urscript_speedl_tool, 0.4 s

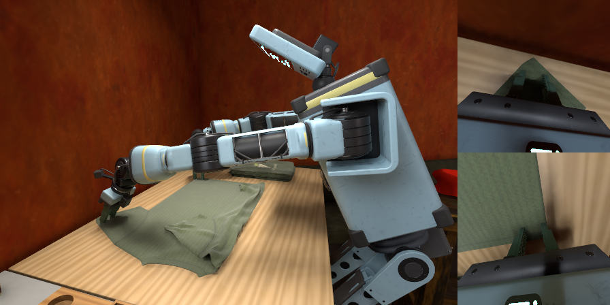R -149 411 1279, 0 100 -1, -95 0 30, 31. L -412 409 838, -48 86 15, 30 0 95, 34. Base. Camera 427, 0 21 98, 100 -1 0

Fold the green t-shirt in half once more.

speedl(in_tool([0.000, -0.001, 0.006, 0.00, 0.00, 0.00]), a=5) # right
rq_move(183) # right
speedl(in_tool([0.000, -0.001, 0.005, 0.00, 0.00, 0.00]), a=5) # left
rq_move(184) # left
set_base([0.000, 0.000, 0.000])
